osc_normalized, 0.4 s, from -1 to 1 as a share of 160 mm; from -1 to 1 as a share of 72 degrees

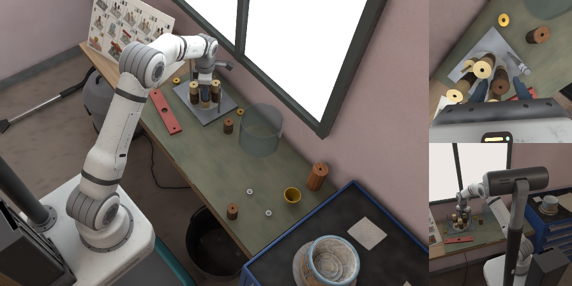R 639 212 124, -1 0 -100, -68 -73 0, 56. Base. Camera 8 -555 1285, 36 41 -84, 75 -66 0

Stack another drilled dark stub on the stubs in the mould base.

[0.020, -0.038, 0.393, 0.005, 0.005, -0.007, -0.02, 0.000, 0.000, 0.000]
